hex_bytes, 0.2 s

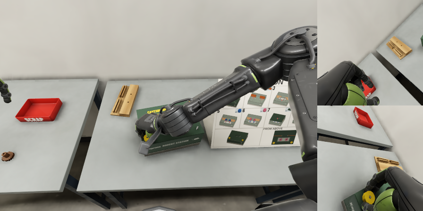R -42 513 284, 0 100 0, -74 0 67, 17, tips 15 30 123, 23 61 124, 6 63 124, -10 40 63, -21 39 57. L -405 295 260, -1 100 0, -15 0 -99, 11, tips 15 -29 124, 15 -65 126, 6 -44 74, -10 -40 66, -21 -39 59. Base. Camera 629, 0 76 65, 100 0 0

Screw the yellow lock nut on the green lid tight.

7F48008017F97F0D0FFFF80382E7E58017E37E87F97E27E78018027DF80080E7EA800800800800800800E44800800800800800800800800800800800800800800800800800800
